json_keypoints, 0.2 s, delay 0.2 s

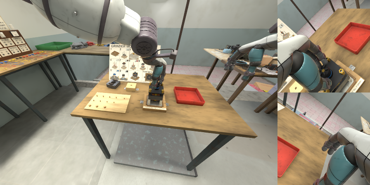R 726 -449 220, -1 0 -100, 100 -5 -1, 90, tips 22 3 153, 34 113 155, 9 113 154. L 693 -58 154, -1 -1 -100, -90 44 1, 39, tips 21 -28 153, 33 -87 155, 9 -88 154. Base. Head 4 38. Camera 264 7 419, 79 6 -61, 7 -100 0
{"right": {"points": [727.4, -448.4, 339.5, 671.5, -445.8, 220.0, 781.2, -451.5, 219.0], "thumb": [21.6, 2.9, 153.3], "index": [33.9, 113.2, 154.7], "middle": [9.4, 112.9, 154.3]}, "left": {"points": [694.1, -57.0, 273.7, 666.3, -45.0, 153.9, 719.2, -70.7, 153.5], "thumb": [21.2, -28.4, 153.2], "index": [33.4, -87.5, 154.6], "middle": [9.3, -87.8, 154.1]}, "base": [0.0, 0.0, 0.000], "head": [0.075, 0.661]}

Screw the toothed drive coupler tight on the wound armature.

{"right": {"points": [727.6, -448.8, 339.4, 671.5, -446.1, 219.9, 781.6, -451.8, 219.0], "thumb": [21.6, 2.5, 153.2], "index": [33.8, 113.5, 154.7], "middle": [9.4, 113.1, 154.3]}, "left": {"points": [693.9, -58.5, 273.3, 665.5, -67.9, 153.3, 722.0, -50.3, 153.2], "thumb": [21.3, -28.4, 153.0], "middle": [9.3, -87.7, 154.0]}, "base": [0.0, -0.1, -0.001]}
